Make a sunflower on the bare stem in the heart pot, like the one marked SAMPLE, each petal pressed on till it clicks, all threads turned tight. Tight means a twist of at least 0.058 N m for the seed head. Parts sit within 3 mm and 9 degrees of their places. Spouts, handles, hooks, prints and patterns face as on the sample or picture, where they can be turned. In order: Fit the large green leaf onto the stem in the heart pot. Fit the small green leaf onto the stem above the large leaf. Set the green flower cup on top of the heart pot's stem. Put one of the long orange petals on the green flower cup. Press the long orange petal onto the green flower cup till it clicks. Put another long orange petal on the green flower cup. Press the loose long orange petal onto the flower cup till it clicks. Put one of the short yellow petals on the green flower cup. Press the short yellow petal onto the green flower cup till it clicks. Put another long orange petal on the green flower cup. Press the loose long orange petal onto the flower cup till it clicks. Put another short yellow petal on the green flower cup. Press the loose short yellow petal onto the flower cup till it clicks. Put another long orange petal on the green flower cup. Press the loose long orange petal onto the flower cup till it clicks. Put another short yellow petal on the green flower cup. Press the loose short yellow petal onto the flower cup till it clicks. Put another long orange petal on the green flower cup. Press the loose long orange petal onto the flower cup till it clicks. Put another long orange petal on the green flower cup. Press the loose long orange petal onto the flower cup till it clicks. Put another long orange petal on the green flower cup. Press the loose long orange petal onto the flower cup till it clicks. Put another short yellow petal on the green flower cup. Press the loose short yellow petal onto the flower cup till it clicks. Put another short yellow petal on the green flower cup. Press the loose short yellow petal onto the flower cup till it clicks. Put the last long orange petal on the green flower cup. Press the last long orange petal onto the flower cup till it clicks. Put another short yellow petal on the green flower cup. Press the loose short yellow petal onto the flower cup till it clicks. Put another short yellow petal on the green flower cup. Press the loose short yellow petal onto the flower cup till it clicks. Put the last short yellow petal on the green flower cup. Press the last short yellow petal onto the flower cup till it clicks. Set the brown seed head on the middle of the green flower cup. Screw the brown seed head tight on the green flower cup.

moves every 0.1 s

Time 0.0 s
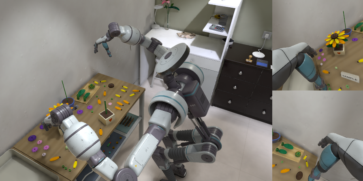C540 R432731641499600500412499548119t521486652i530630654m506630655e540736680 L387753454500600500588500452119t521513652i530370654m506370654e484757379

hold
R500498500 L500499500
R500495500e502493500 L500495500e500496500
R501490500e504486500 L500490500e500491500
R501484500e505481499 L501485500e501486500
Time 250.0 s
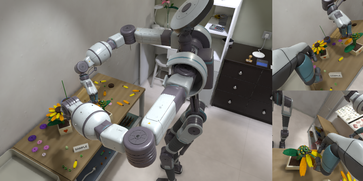C540 R425765531498600495549497413006t524538633i527575635m509554588e487685628 L407745466500600500567500426014t524466633i526418635m509446593e504673369

R501505498
R501503498
R500502498
R500502499
hold
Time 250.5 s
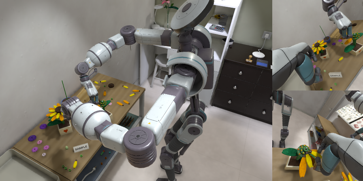C540 R425767529497600495549498413006t524538633i527575635m509554588e487686628 L407745466500600500567500426014t524466633i526418635m509446593e504673369

hold
hold
hold
R501502499500501500500
R501503497500502500500
R501505496500502500500
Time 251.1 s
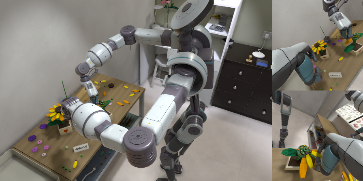C540 R425768529497600495548498412006t524538633i527575635m509554588e487686628 L407745466500600500567500426014t524466633i526418635m509446593e504673369

R501505496500502500500
R501505498
R501504499
R501504500
R501505500
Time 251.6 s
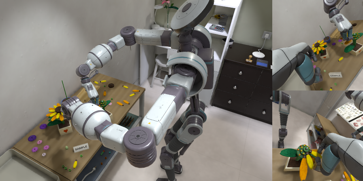C540 R426770528497600496547498412006t524538633i527575635m509554588e487688627 L407745466500600500567500426014t524466633i526418635m509446593e504673369

R500503500
hold
hold
hold
hold
R501500499
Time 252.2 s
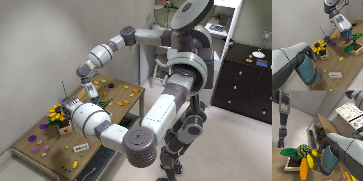C540 R426771528497600495547498412006t524538633i527575635m509554588e487688627 L407745466500600500567500426014t524466633i526418635m509446593e504673369

R502500499
R502500499499500501500
hold
R501501500499500501500
R501501501499500502500
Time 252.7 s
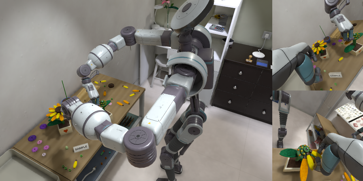C540 R426771528495600494547497412006t524538633i527575635m509554588e488688628 L407745466500600500567500426014t524466633i526418635m509446593e504673369

R501501501499500502500
R499500501499500501500
R499500500499500501500
R500500500499500502500
hold
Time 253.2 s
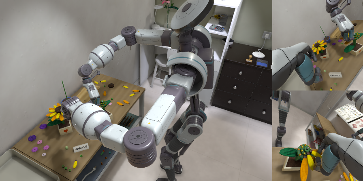C540 R426771528492599492547497412006t524538633i527575635m509554588e489689630 L407746466500600500567500426014t524466633i526418635m509446593e504673369

R500500500
hold
hold
Ri500499500
Rt500501500i500499500
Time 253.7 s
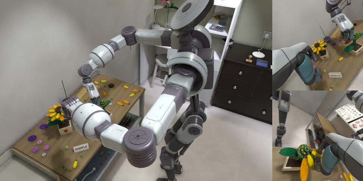C540 R426771528492599492547497412006t524538633i527575635m509554588e489689630 L407745466500600500567500426014t524466633i526418635m509446593e504673369

Rt500499500i500501500
hold
Rt500498500i500502500
Rt500498500
Rt500496500i499504500
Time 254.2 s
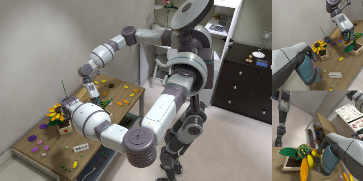C540 R426771528492599492547497412009t524536633i526577635m509554588e489689630 L407745466500600500567500426014t524466633i526418635m509446593e504673369

Rt500497500i499505500m500500502
Rt500499500m500500503
Rm500500504
R500498500
R500494500
